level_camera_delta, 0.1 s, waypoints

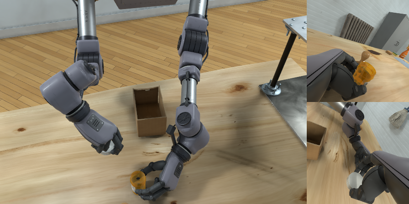R -141 674 477, -5 100 1, 93 5 -36, 39, tips 14 21 124, 23 75 125, 5 75 125, -12 43 56, -28 40 51. L -41 761 400, -88 47 -9, -10 1 99, 34, tips 15 -23 124, 23 -72 125, 5 -72 125, -12 -42 56, -28 -40 51. Base. Camera 793, 0 72 70, 100 0 0

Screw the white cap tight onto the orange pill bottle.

R556501457500477503485t506542484i498477494m500479493r500500500l500500500 L500503502500500499486t504460483i498522494m500521492r500500500l500500500 B500499500
